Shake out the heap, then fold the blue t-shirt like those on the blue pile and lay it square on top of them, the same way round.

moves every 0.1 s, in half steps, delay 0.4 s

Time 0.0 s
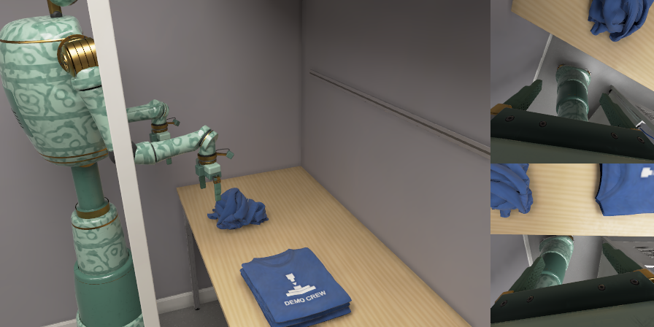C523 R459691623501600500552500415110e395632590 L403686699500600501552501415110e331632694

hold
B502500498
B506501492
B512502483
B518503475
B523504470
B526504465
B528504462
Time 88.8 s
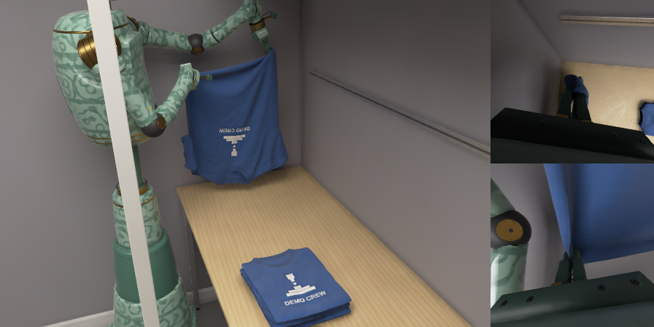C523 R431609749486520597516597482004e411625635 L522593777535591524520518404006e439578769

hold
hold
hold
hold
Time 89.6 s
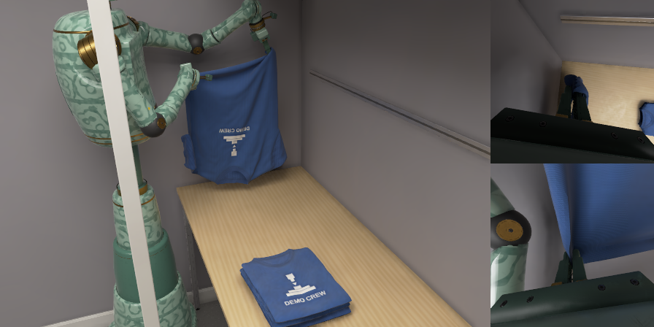C523 R431609749486520597516597482004e411625635 L522593777535591524520518404006e439578769

hold
hold
hold
hold
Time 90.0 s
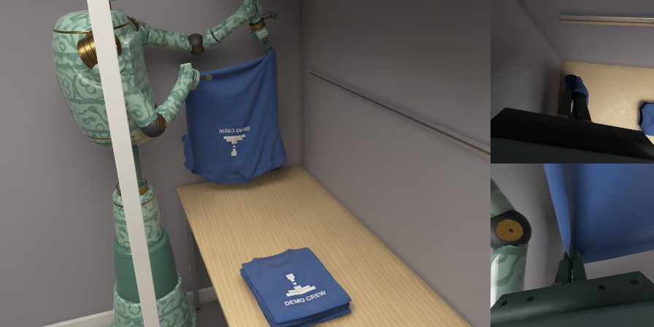C523 R431609749486520597516597482004e411625635 L522593777535591524520518404006e439578769

hold
hold
hold
hold
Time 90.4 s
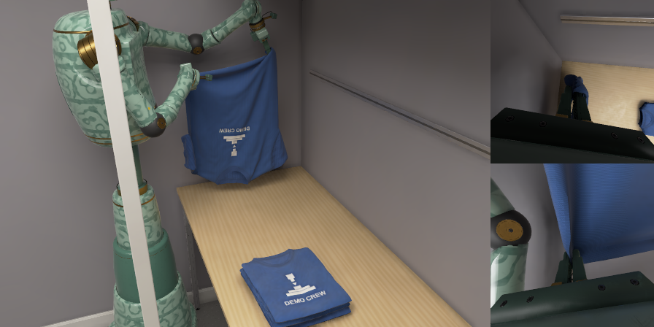C523 R431609749486520597516597482004e411625635 L522593777535591524520518404006e439578769

Re516496490
Re552482473
Re581464460
R499500497e590450460
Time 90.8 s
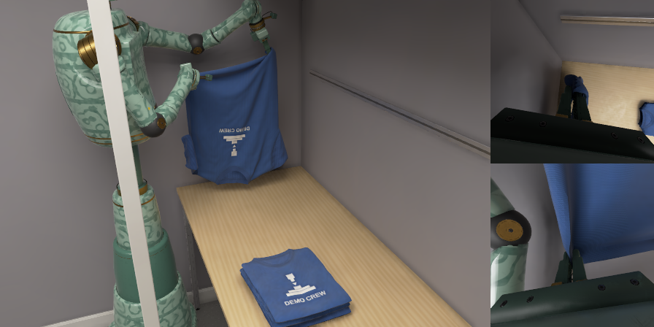C523 R431609749486520597516597482004e411625635 L522593777535591524520518404006e439578769

Re587442466
Re580436475
R498500499e572432483
Re561432491
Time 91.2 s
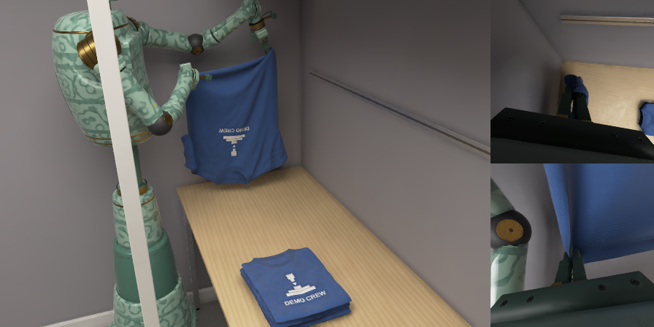C523 R431609749486520597516597482004e425618628 L522593777535591524520518404006e439578769

R499500497e552436495
Re541444498
Re532452503
Re525460504
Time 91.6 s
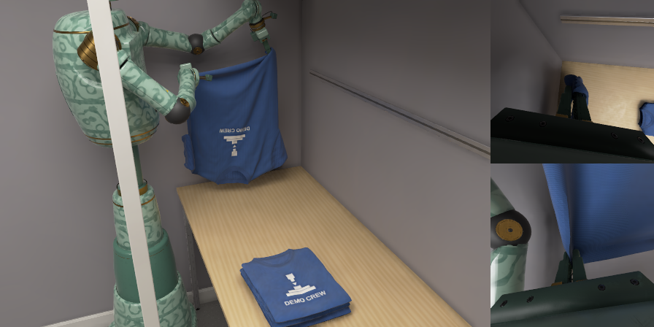C523 R431609749486519597516597483004e440605624 L522593777535591524520518404006e439578769

R496502504e515472510 L496500504499500502500
R491506518 L493504519500498504500
R487510534 L487510534501496507500
R481516551 L483518552502496510500
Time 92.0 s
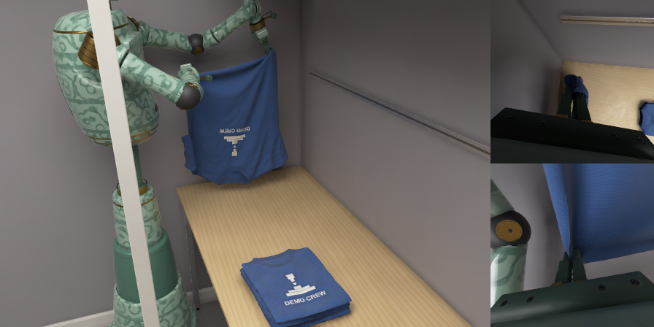C523 R431609749486519597516597483004e446596624 L522593777535591524520518404006e439578769

R477522562 L479522563503494513500
R475522566 L476522569502494514500
R476522564498500499500 L476520569503494515500
R476522564 L476520564503494515500
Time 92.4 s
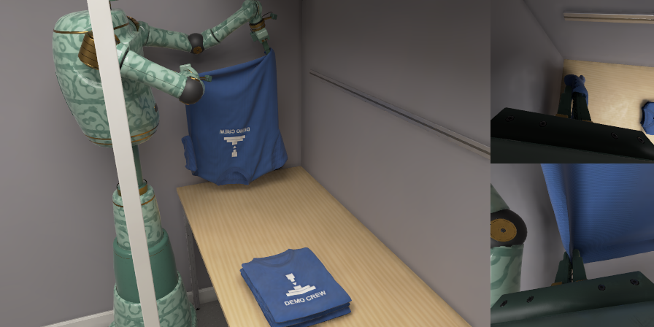C523 R429611754485519597516597483004e446594631 L520595782531592525521519404006e439577771

R477520558500500500500 L479520559503494513500
R482516545 L483514547502496510500
R487510529 L488508532503498508500
R494504512
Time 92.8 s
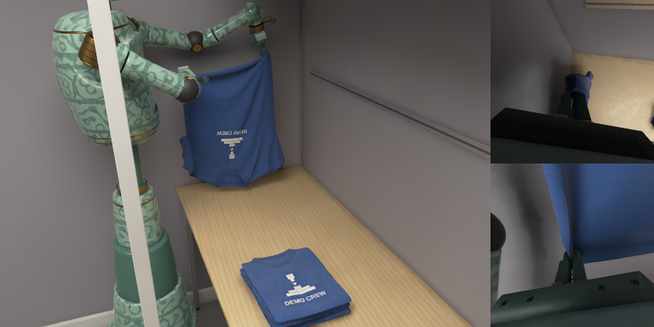C523 R425616767485520597516597483004e442596642 L516599795521594527523522405006e438575774

R499504497 L500502496
R505512482 L505510480
R508522471 L508522466
R513534457 L513536453
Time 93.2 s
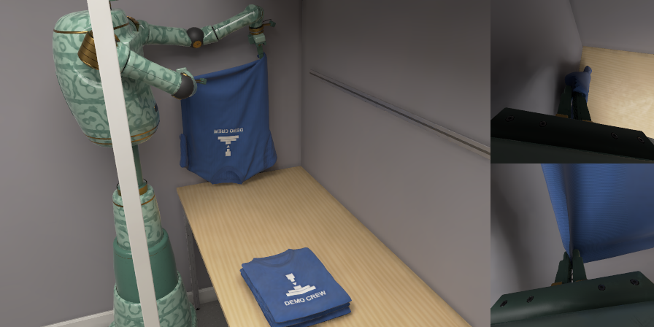C523 R421619777485520597516597482004e436596653 L512603806511595529523526406006e438571776

R514544446 L517544444499500497500
R516548441 L519546440499502493500
R516550443 L518548438497504487500
R516550446 L516548441497506485500
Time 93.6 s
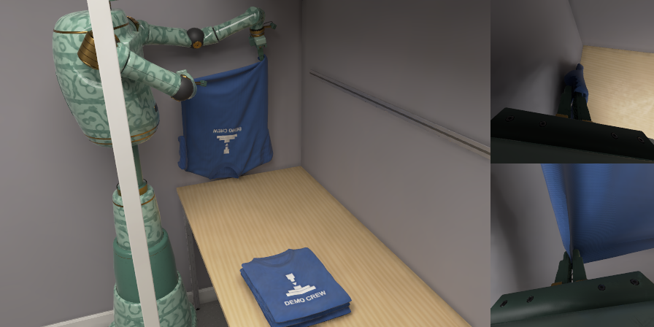C523 R423623773485520597516597482004e437599648 L514607801512595529523526406006e439574773

R515550445 L517550444495506484500
R515550445 L517550444496506482500e483540498
R516550446 L516550441497506483500e481538497
R517550444 L516550441496508482500
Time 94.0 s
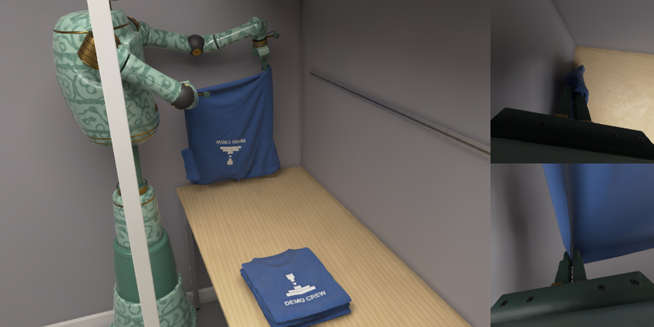C523 R426632762485520597516597482004e438602640 L518616790516594529523525406006e438580770

R517550444496500498500 L516548441497510480500
R516550446492500498500 L518548442499512479500
R515550445490498497500 L518548442499514479500
R517550444488498496500e504500466 L518548442500516478500
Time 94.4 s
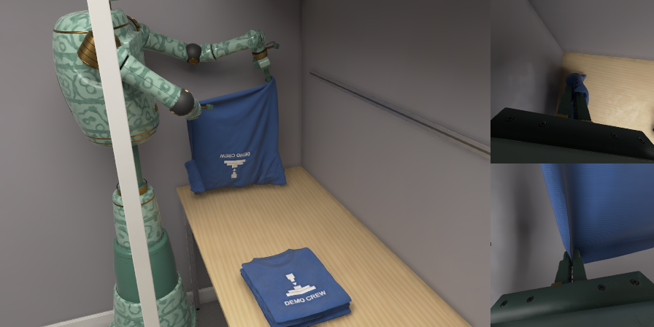C523 R430645749485520597516597482004e439605629 L522628776530592525521519404006e434591768

R517550444488500496500e503500468 L518548442498516477500
R515550445488500496500 L516548441498516477500
R516548446488500496500 L516548441500516478500
R517550444487500498500 L517548444501516476500
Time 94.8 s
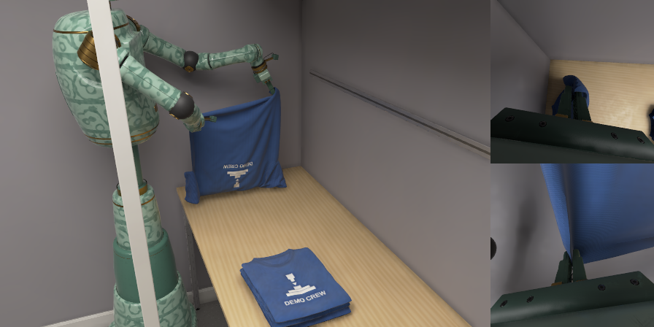C523 R434656737485526595518596477004e440605621 L526639764546587521515515402006e430599766

R516546447488500496500 L516544447500514478500
R513536457490500497500 L510536458500512482500
R506522474 L507522472499508488500
R504510488 L502510487
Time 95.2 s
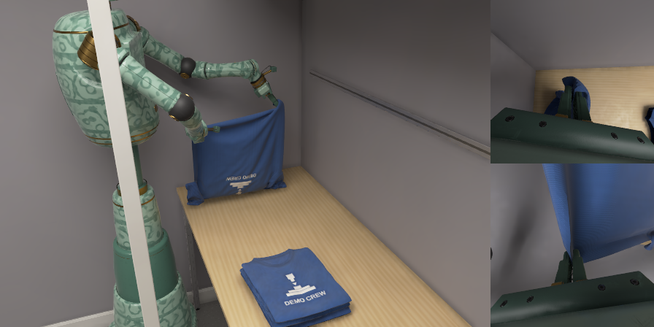C523 R438666725486534593520593469004e441604616 L530649751561578514506514401006e427605762

R499504497498500499500 L499500497499502497500
L499498502
hold
R500498500
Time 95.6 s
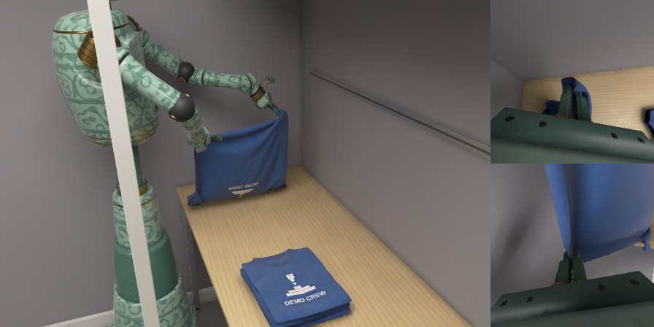C523 R440673717487539591521591464004e441604614 L533656743570571509500513401006e426607759

hold
hold
L501498498
hold
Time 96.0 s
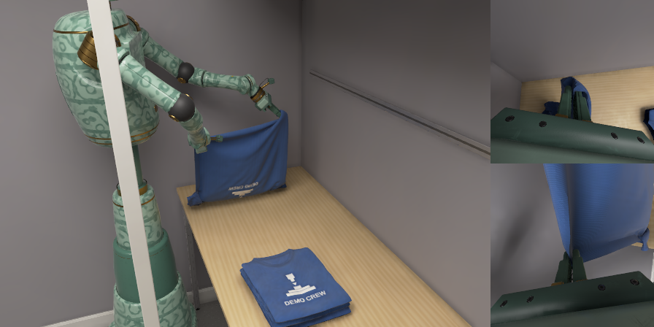C523 R440673717487540591521591463004e441604614 L533656743571570509499513401006e426607760

hold
hold
hold
hold
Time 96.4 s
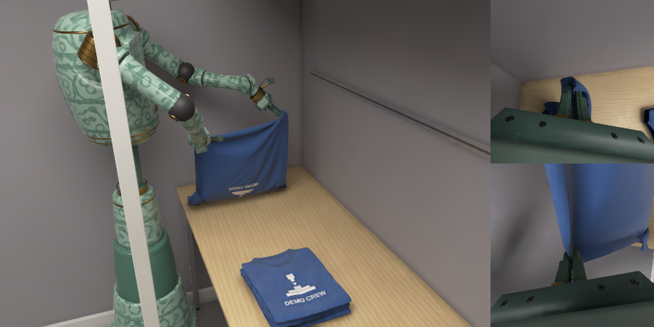C523 R440673717487540591521591463004e441604614 L533656743571570509499513401006e426607760

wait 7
R498498499e502506492 Le502506505
Re505510489 Le501512507
Re508510488 Le501516507
Re509510491 L500496500e502518505
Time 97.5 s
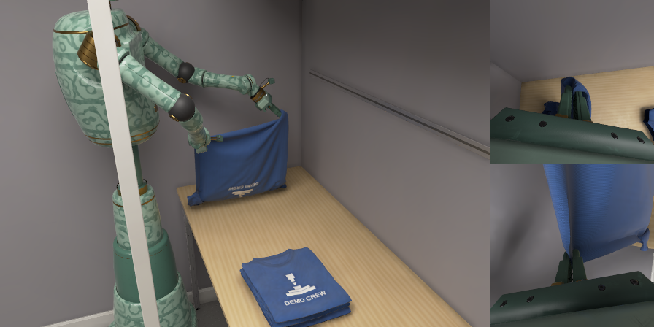C523 R440673718487540591521591463004e441604614 L533656743571570509499513401006e426607760

Re510512489 Le501522507
Re511514488 Le503526508
Re512516486 Le503528508
R500498500e512518486 Le503530508
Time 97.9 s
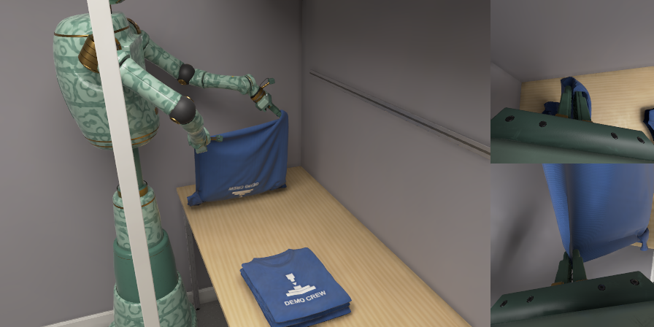C523 R440673717487540591521590463004e442606612 L533656743571570509499513401006e426610761

Re512518486 Le505530507
Re513518487 Le505532507
Re513518487 Le505532507
Re513518488 Le506532505
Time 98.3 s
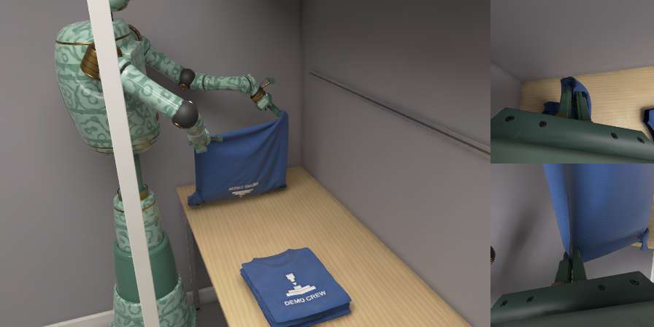C523 R440673717487540591521590463004e445610609 L533656743571570509499513401006e426616763

Re513518488 Le506530505
Re512518490 Le507532504
Re512518490 Le507532504
Re512518490 Le510530503
